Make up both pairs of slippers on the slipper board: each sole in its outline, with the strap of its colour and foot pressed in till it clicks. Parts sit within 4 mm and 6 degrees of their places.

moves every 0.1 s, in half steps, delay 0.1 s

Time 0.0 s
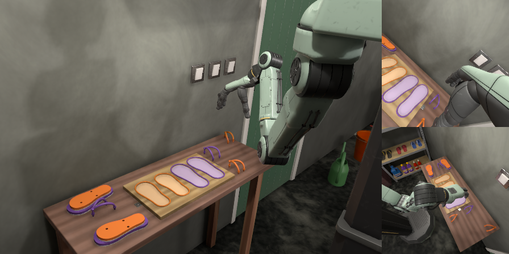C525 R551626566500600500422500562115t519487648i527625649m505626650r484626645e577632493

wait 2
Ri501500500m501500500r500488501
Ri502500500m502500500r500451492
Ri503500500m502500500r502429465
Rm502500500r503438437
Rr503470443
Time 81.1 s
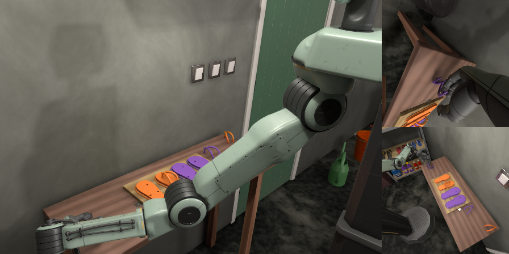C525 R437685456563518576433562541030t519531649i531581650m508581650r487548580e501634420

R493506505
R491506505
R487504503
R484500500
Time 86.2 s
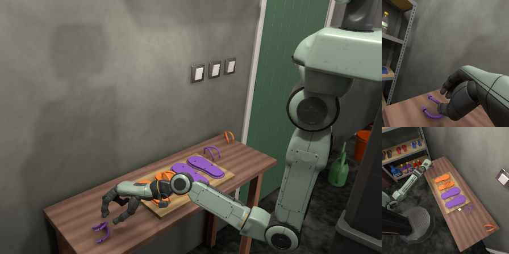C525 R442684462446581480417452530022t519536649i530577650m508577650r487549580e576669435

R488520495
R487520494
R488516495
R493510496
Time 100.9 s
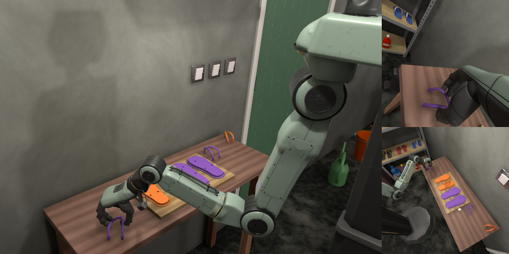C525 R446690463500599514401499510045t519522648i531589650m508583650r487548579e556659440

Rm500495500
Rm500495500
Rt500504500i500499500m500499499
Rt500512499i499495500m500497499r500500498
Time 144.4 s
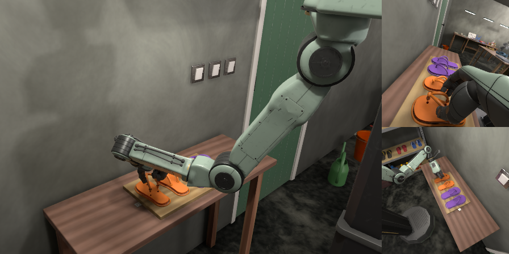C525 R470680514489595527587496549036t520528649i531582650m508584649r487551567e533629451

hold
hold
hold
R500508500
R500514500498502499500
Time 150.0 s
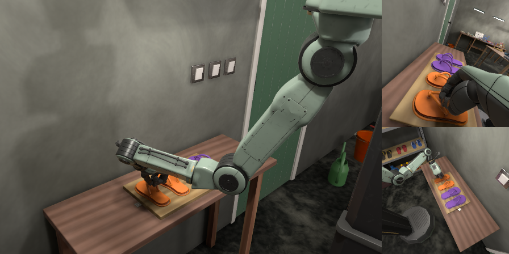C525 R470685514485596523583499556000t519554645i529562648m508565648r487549577e535630450

R500496503t501495502r500500497
R499482504t501494502i501505502m500501500r500501497
R499474504
R500480500500500500500t501496501m500501501r500501500
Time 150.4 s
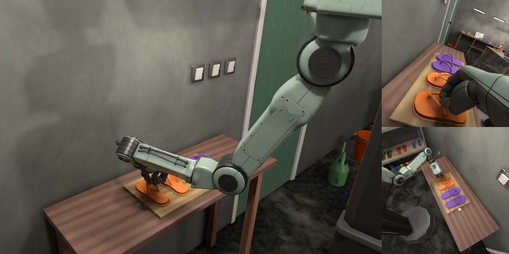C525 R470683514486597522583500556000t519551647i530565649m508567649r487549573e535631451

R501490498t500495501i500502500m500502501r500499507
Ri500502500r500499507
Rt500497501r500499506
Ri500501501
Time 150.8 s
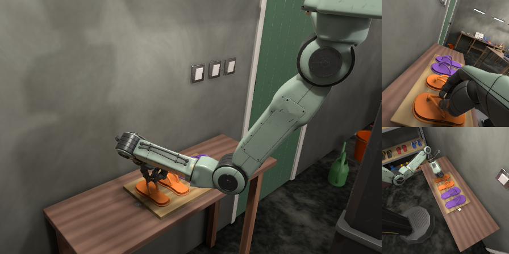C525 R470681514486597522583500556004t519545648i531568649m508568650r487548577e535630451

hold
R500502500
R500514500
R500526500
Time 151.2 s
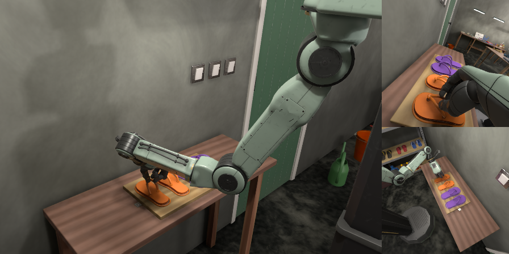C525 R470681514486597522583500556006t519544649i531569650m508569650r487548579e535630451

R500532500
R502540501
R505544504
R506546505
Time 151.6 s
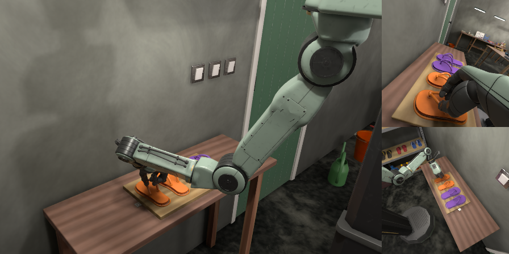C525 R469684513484596522583501556007t519542649i530567650m508569650r487548579e535630451

Rt500502500
R509540511
R509524511
R509504511t499501501
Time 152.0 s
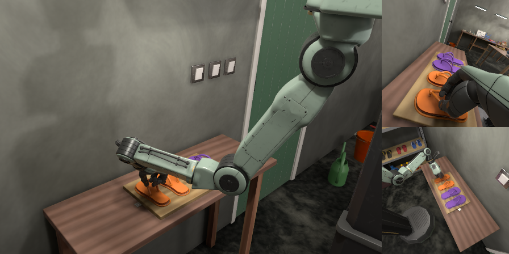C525 R468685513483596522582502557006t520544648i530569650m508569650r487548579e535630450

R507490511
R503480505t499503500
R502482501t501504500
R500490500t501501500
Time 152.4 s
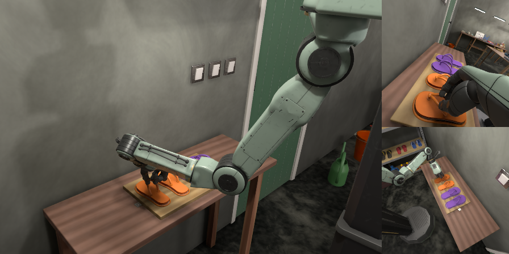C525 R470682514485597521583500556006t519543649i530569650m508569650r487548579e535631451

R498498499t501500500
R498500499
Rt500499500
hold
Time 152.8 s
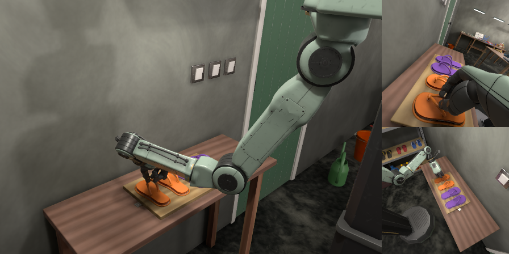C525 R469681514486597522583500556006t520544649i531569650m508569650r487548579e535630451

R500502500
Re500488500
Re500478500
Re500470500
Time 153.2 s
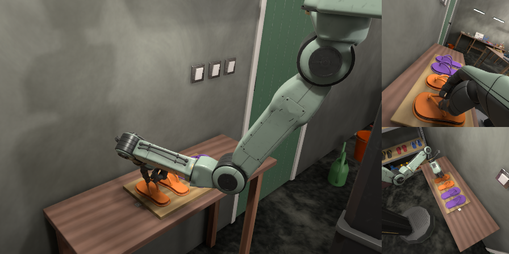C525 R469681514486597522583499556006t519543649i531569650m508569650r487548579e535629451

Re500466500
Re500464500
Re500466500
R500500500e499468502
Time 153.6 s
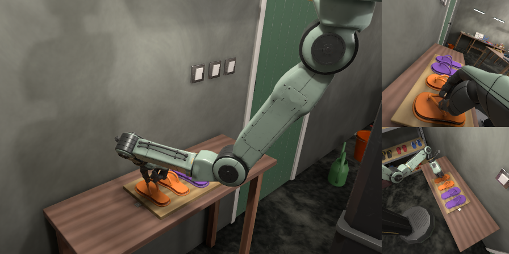C525 R469681514486597522583500556006t519543649i531569650m508569650r487548579e535622451

Re499474502
R500498500
Re500494500
hold
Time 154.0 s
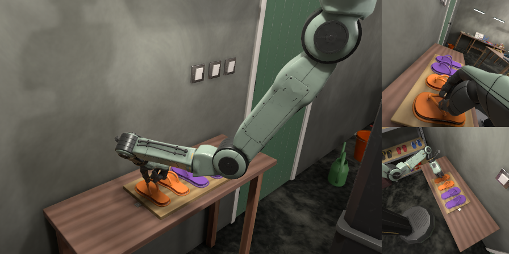C525 R469681514486597522583500556006t519543649i531569650m508569650r487548579e534617451

hold
hold
R500488500m500501500
R501472498t500496500i500504500m500504500
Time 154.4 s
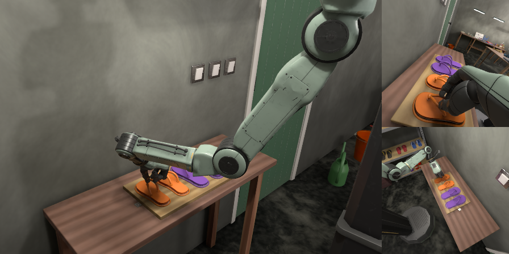C525 R469681514486597522583500556006t519543649i531569650m508569650r487548579e534616451

R509448492t500492500i500507500m500508500
R517430483t500489499i500510499m500510500
R521430478t500489500i500511500m500511501
R521442478t500489500i500512500m500511500
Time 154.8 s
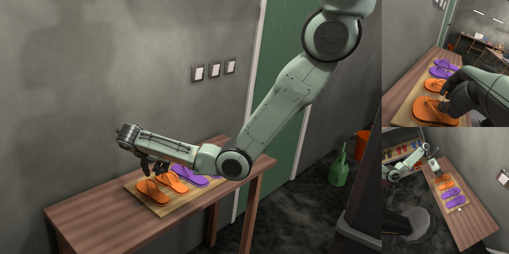C525 R471670512486597522583500556020t519537649i530575650m508576650r487548579e537618449

R516466484t500488500i500512500m500511500
R509490492t500488500i500511500m500511500
Rt500488500i500511500m500511500
Rt500489500i500511500m500511500
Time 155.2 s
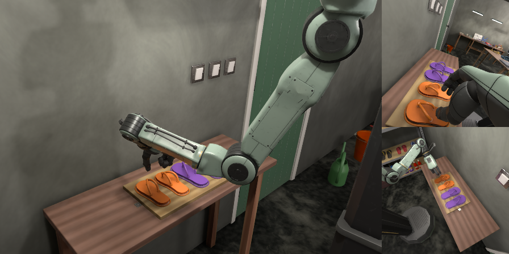C525 R475662509485597522583500556048t519523649i531590650m508590650r487548579e540619448

hold
hold
hold
hold
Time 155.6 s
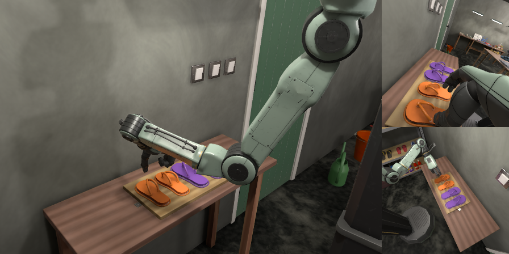C525 R475662509486597522583500556068t519513649i531600650m508600650r487548579e540619448

hold
hold
hold
hold
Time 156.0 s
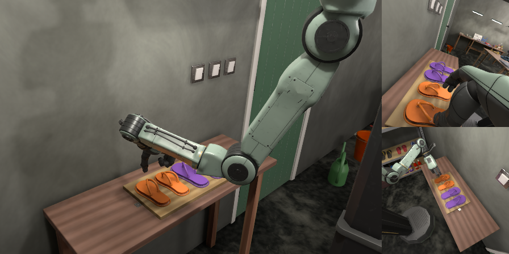C525 R475662509486597522583500556069t519512649i531601650m508600650r487548579e540619448

hold
hold
hold
hold
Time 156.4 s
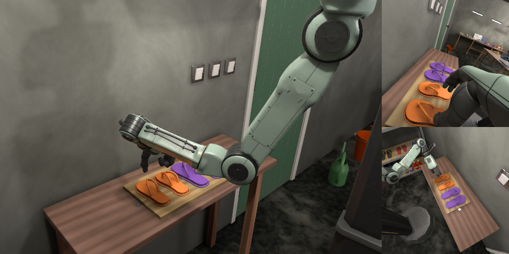C525 R475662509486597522583500556069t519512649i531601650m508600650r487548579e540619448

done
